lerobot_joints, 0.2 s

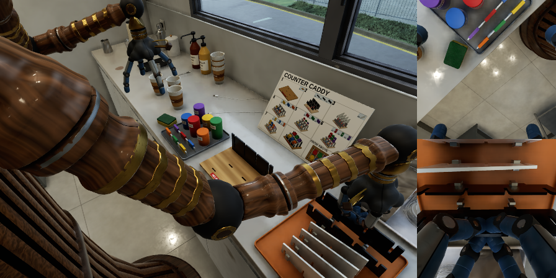R joints 1 23 15 77 -5 -98 -61, 693 -364 983, 0 0 -100, 71 71 0, 5, tips 0 -12 177, 11 -2 177, -1 12 178, -12 1 178. L joints -80 -54 82 127 57 -105 115, 443 465 1182, 0 0 -100, 0 -100 0, 195, tips 0 110 179, 110 0 179, 0 -110 179, -110 0 179. Torso joints 668. Base. Camera 174 -486 1641, 36 67 -65, 84 -54 -9
{"right_j1.pos": 1.5, "right_j2.pos": 22.5, "right_j3.pos": 14.6, "right_j4.pos": 76.6, "right_j5.pos": -5.4, "right_j6.pos": -98.0, "right_j7.pos": -60.7, "right_grip.pos": 2, "right_thumb_x.pos": 0.0, "right_thumb_y.pos": -12.4, "right_thumb_z.pos": 177.5, "right_index_x.pos": 11.2, "right_index_y.pos": -1.8, "right_index_z.pos": 177.2, "right_middle_x.pos": -1.4, "right_middle_y.pos": 12.0, "right_middle_z.pos": 177.5, "right_ring_x.pos": -12.4, "right_ring_y.pos": 1.4, "right_ring_z.pos": 177.8, "left_j1.pos": -79.9, "left_j2.pos": -54.4, "left_j3.pos": 82.1, "left_j4.pos": 127.1, "left_j5.pos": 56.6, "left_j6.pos": -105.1, "left_j7.pos": 115.0, "left_grip.pos": 100, "left_thumb_x.pos": 0.0, "left_thumb_y.pos": 109.7, "left_thumb_z.pos": 178.8, "left_index_x.pos": 109.8, "left_index_y.pos": 0.0, "left_index_z.pos": 178.8, "left_middle_x.pos": 0.0, "left_middle_y.pos": -109.7, "left_middle_z.pos": 178.9, "left_ring_x.pos": -109.8, "left_ring_y.pos": 0.0, "left_ring_z.pos": 178.8, "t1.pos": 667.6, "forward.pos": 0.0, "left.pos": 0.0, "turn_left.pos": 0.0}

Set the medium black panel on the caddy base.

{"right_j1.pos": 0.2, "right_j2.pos": 21.9, "right_j3.pos": 14.1, "right_j4.pos": 83.8, "right_j5.pos": -5.0, "right_j6.pos": -104.3, "right_j7.pos": -59.5, "right_grip.pos": 0, "right_thumb_x.pos": 0.0, "right_thumb_y.pos": 5.1, "right_thumb_z.pos": 166.3, "right_index_x.pos": -13.4, "right_index_y.pos": 1.3, "right_index_z.pos": 160.4, "right_middle_x.pos": 0.4, "right_middle_y.pos": -12.4, "right_middle_z.pos": 160.2, "right_ring_x.pos": 13.9, "right_ring_y.pos": -1.3, "right_ring_z.pos": 159.5, "left_j1.pos": -79.8, "left_j2.pos": -54.4, "left_j3.pos": 82.1, "left_j4.pos": 127.1, "left_j5.pos": 56.6, "left_j6.pos": -105.1, "left_j7.pos": 114.9, "left_grip.pos": 100, "left_thumb_x.pos": 0.0, "left_thumb_y.pos": 109.7, "left_thumb_z.pos": 178.8, "left_index_x.pos": 109.8, "left_index_y.pos": 0.0, "left_index_z.pos": 178.8, "left_middle_x.pos": 0.0, "left_middle_y.pos": -109.7, "left_middle_z.pos": 178.9, "left_ring_x.pos": -109.8, "left_ring_y.pos": 0.0, "left_ring_z.pos": 178.8, "t1.pos": 667.6, "forward.pos": 0.1, "left.pos": 0.1, "turn_left.pos": 0.0}
